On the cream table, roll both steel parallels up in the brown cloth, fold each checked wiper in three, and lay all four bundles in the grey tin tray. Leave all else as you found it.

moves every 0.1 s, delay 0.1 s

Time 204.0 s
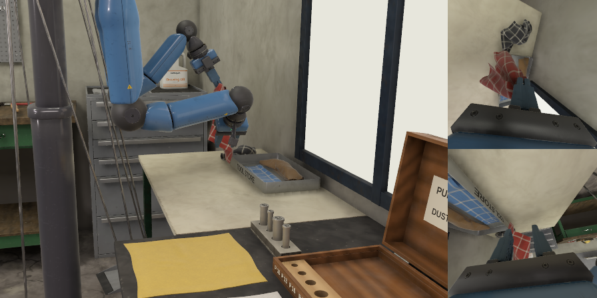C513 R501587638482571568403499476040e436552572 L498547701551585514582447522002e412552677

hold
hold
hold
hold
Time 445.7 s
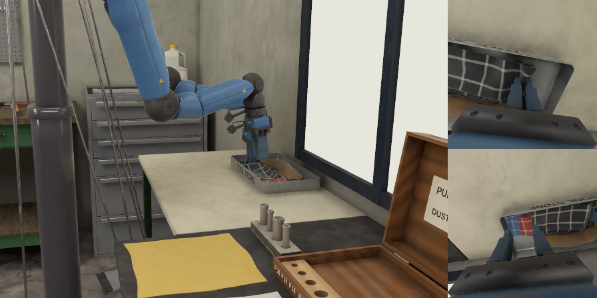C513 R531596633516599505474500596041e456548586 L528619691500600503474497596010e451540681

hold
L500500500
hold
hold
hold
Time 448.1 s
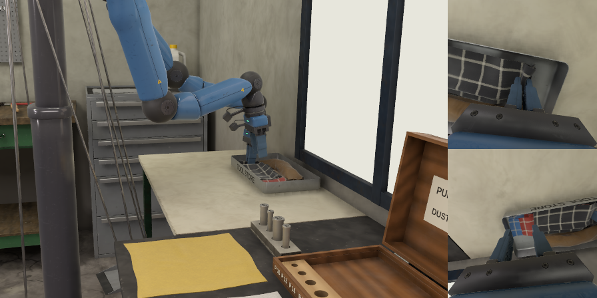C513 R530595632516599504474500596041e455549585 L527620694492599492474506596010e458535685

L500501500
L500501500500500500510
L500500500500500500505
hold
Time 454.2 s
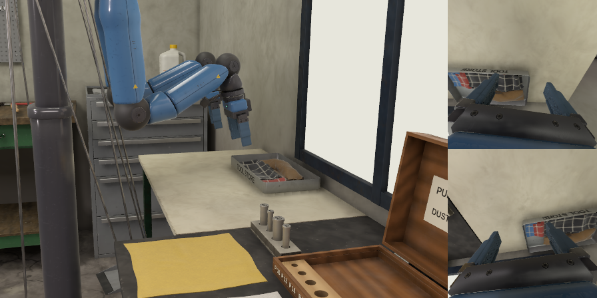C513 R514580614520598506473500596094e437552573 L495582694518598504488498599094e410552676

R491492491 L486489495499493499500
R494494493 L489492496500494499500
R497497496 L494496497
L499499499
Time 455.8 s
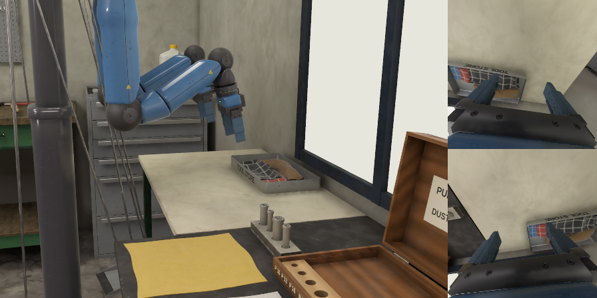C513 R509576609520598506474500596094e433552571 L487576691520598506474499596094e403552675

hold
hold
hold
hold
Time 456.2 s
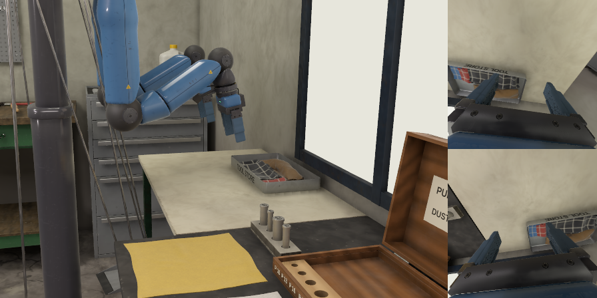C513 R509576609520598506474500596094e433552571 L487576691520598506474499596094e403552675

done
